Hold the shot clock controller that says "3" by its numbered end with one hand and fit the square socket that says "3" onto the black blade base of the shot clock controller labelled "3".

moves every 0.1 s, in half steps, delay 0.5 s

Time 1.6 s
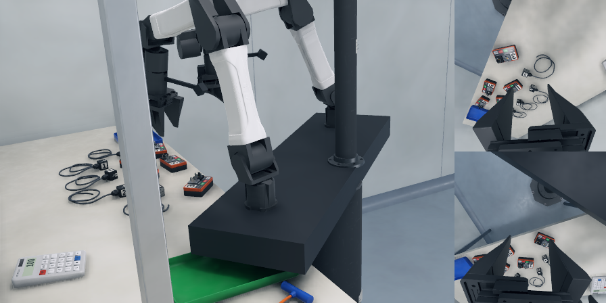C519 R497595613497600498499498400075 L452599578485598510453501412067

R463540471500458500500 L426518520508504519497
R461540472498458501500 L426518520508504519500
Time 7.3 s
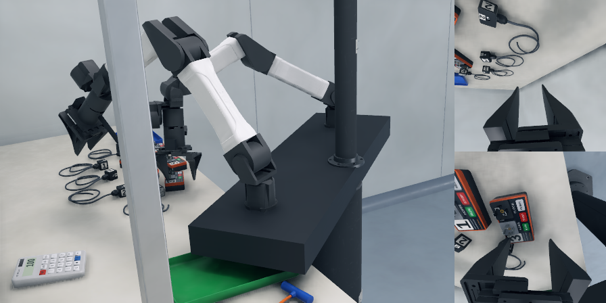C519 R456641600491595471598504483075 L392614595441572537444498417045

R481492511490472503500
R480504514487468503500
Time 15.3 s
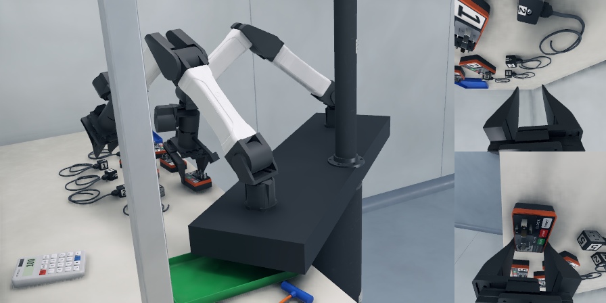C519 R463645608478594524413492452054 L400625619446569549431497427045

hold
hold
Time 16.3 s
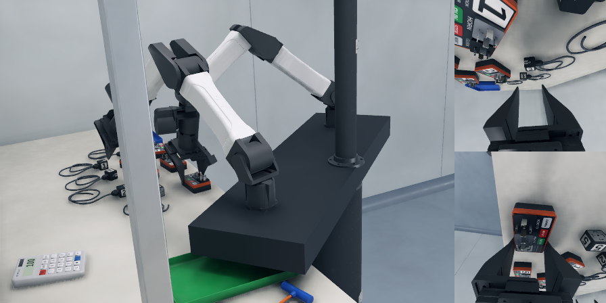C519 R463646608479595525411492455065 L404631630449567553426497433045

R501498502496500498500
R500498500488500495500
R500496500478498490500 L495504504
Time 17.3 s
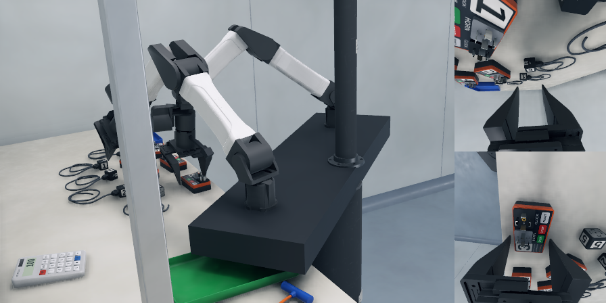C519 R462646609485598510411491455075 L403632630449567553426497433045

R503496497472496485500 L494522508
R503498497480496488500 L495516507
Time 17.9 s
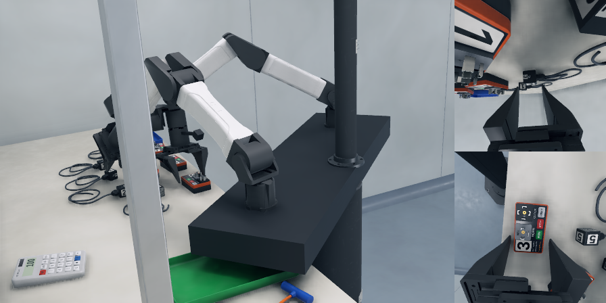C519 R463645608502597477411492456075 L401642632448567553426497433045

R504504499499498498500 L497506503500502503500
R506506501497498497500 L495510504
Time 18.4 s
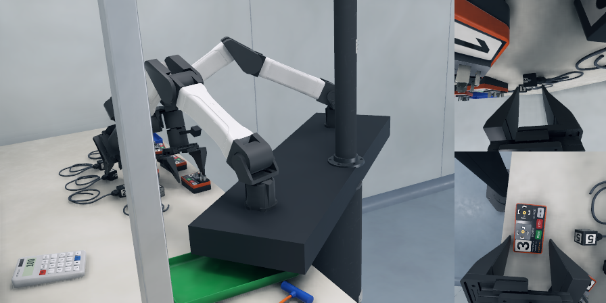C519 R463644608506595471411492455075 L400643632448567553426497433045

R504504499
hold
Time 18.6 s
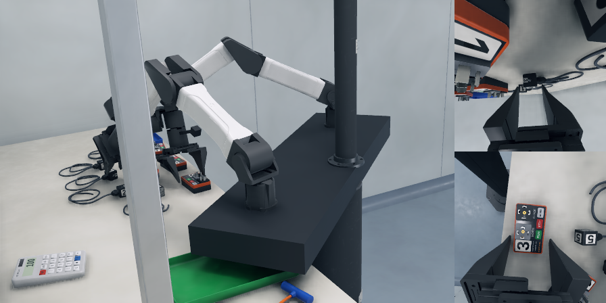C519 R463644608506595471411492455075 L400644633448567553426496433045

R504502499499498498460 L497500503500502500460
R504502499499498498460 L497500503500502500460
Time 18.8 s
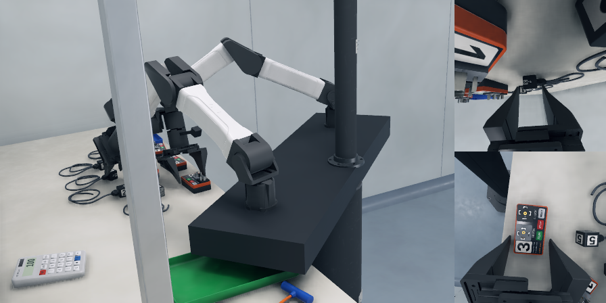C519 R463645608507595470411492455075 L400645633448567553426496433045

R502502499499498498460 L500500500500502500460
R502502499499500498490
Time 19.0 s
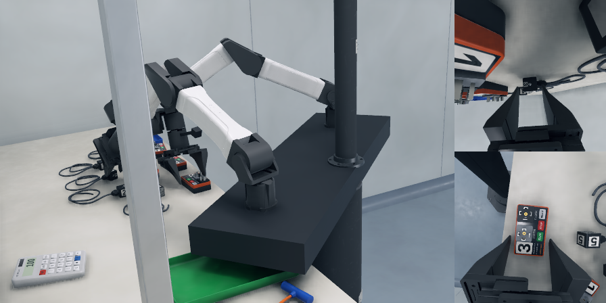C519 R464646608507595470411493455075 L400646633448567553426496433045

R502502499500500500490 L502504499500500500500
R503502497498500501490 L502504499
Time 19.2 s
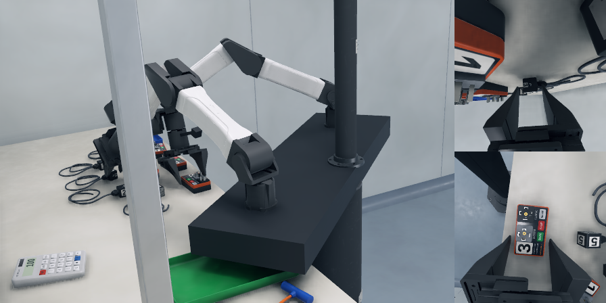C519 R464646608507595470411493455075 L400646633448567553426496433045

R503502500
R503502500499500498500
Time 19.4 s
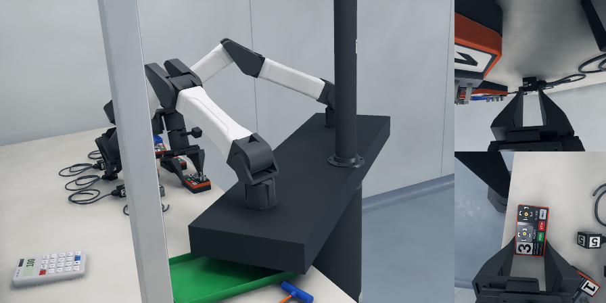C519 R464646608508595470411493455054 L399646633448567554425496434027

hold
hold
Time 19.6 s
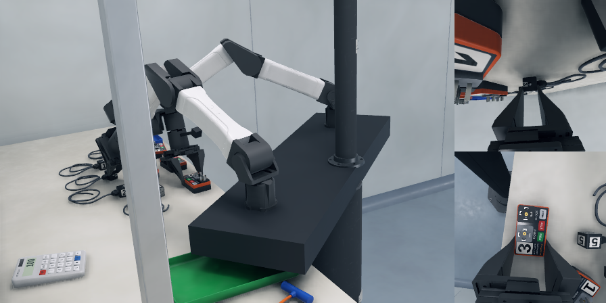C519 R464646608508595470411493454054 L399646633448567554425496434027

hold
L502490499
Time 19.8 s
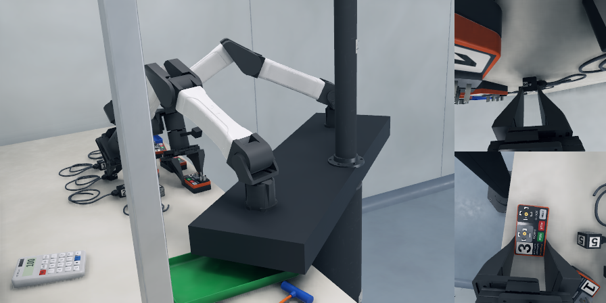C519 R464646608507595470411492454054 L399646633448566554425496433027

L502472499
L503440497
L503410497
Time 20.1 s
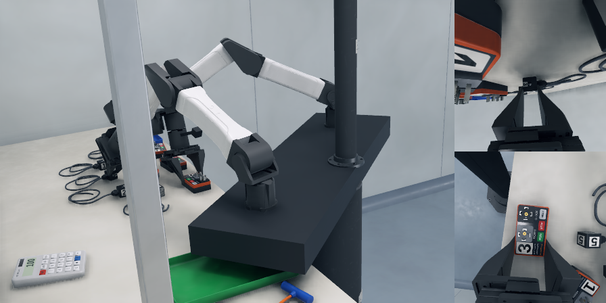C519 R464646608507595469411492455054 L399646634448566554425496434027

L505388493
L511380488
L514374483
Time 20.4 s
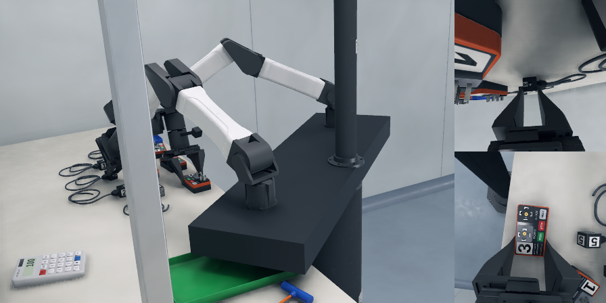C519 R464646608507595469411492455054 L400645633448567554425496434027

L515372480
L517378480
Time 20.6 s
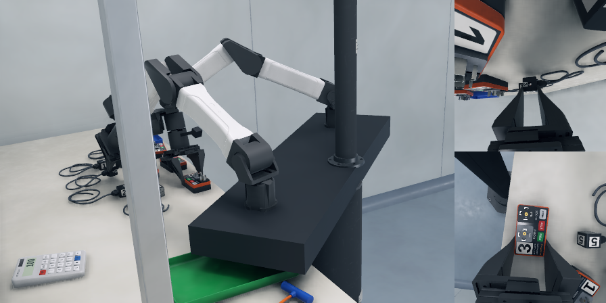C519 R464646608507595469411492455054 L400640633449567553425496434027

L516386479
L518402469499496496500
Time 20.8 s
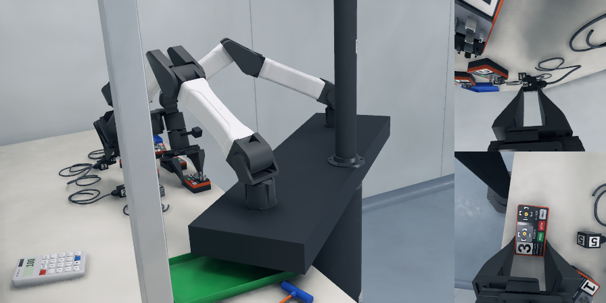C519 R464646608507595469411492455054 L401630632449567553425496434027

L522416458499494490500
L531426435497488481500
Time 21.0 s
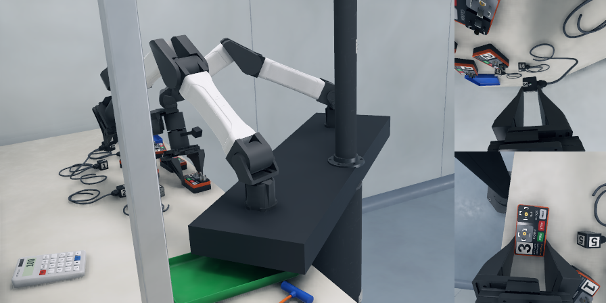C519 R464646608507595469411492455054 L402618631449567554425496434027

L539430415498484476500
L545434407497482471500
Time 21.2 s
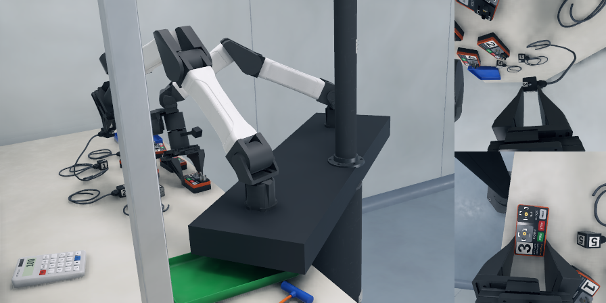C519 R464646608507595469411492455054 L403608629449567554425496434027

L546444412497482471500
L548460421497484471500
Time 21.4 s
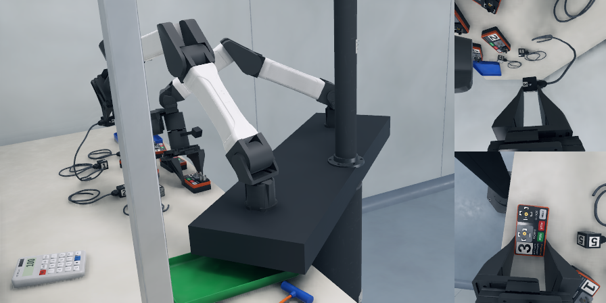C519 R464646608507595469411492455054 L405599626449568553426496433027

L549474431497484474500
L549488433497484474500
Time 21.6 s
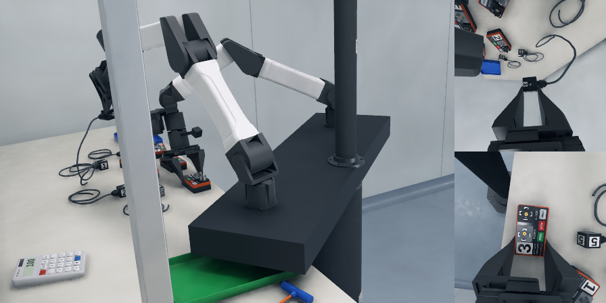C519 R464646608507595469411492455054 L408593620451572550429500430027

L549496431497482471500
L556500424497482469500
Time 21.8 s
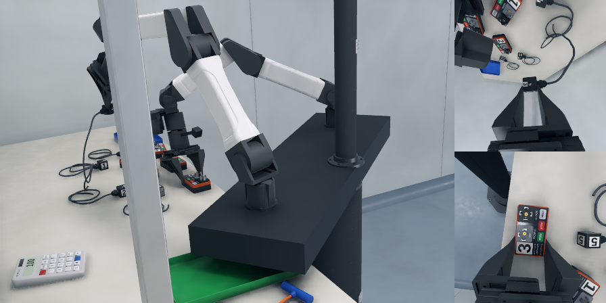C519 R464646608507595469411492455054 L412587611455576546433506426027

L563502419496480467500
L570502418496478464500
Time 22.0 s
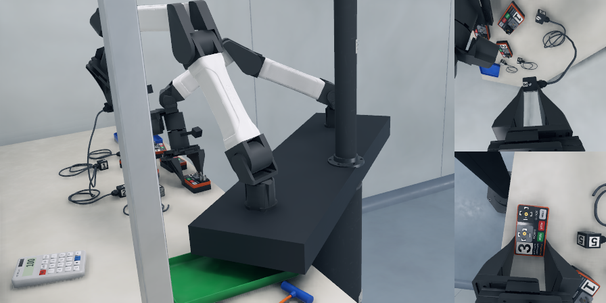C519 R464646608507595469411492455054 L416584604460581543438510422027

L576502426495478463500
L593500446495478463500
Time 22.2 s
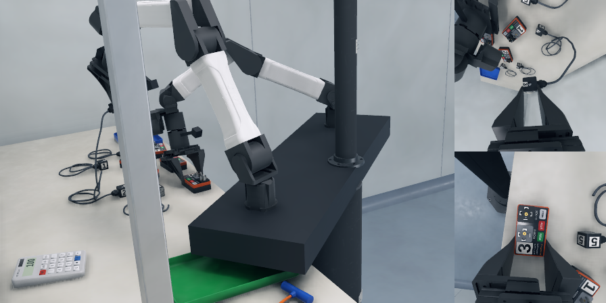C519 R464646608507595469411492455054 L420583598464584540443514419027

L605500467495476463500
L616500483495476463500
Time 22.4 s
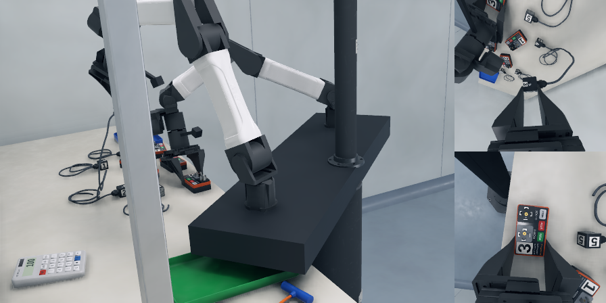C519 R464646608507595469411492455054 L425584591471588537450519416027

L621504492495476463500
L621504495493478464500
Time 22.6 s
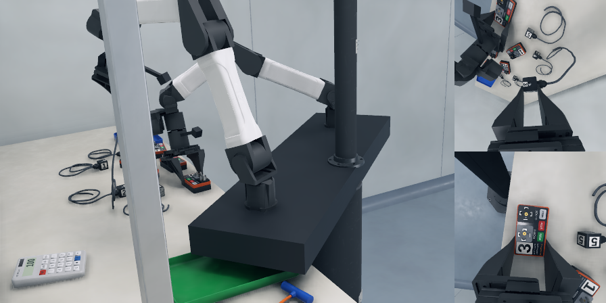C519 R464646608507595469411492455054 L432584583478592534458522412027

L614506496492476462500
L588518497494476461500
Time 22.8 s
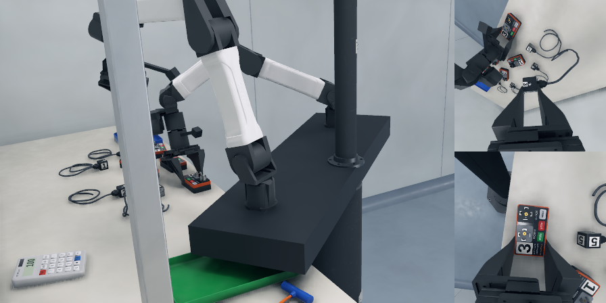C519 R464646608507595469411492455054 L440584579487594531467525409027

L561536498495476463500
L533552501495478463500
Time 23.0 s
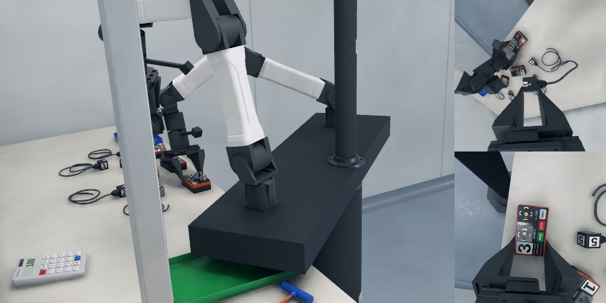C519 R464646608507595469411492455054 L451585577495596528477527406027

L509562505495478463500
L498572507495476463500
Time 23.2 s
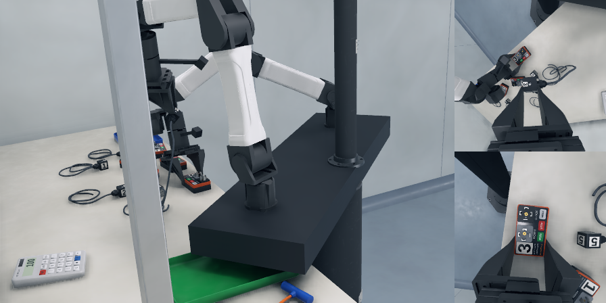C519 R464646608507595469411492455054 L461585577504596526487526404027

L496574508495476463500
L496574508496476464500
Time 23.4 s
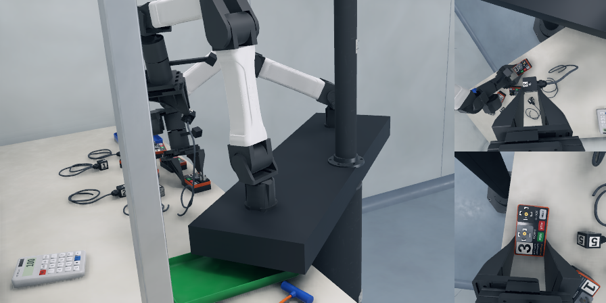C519 R464646608507595469411492455054 L469587577514596525498525403027

L496574508496476464500
L496572508496476464500
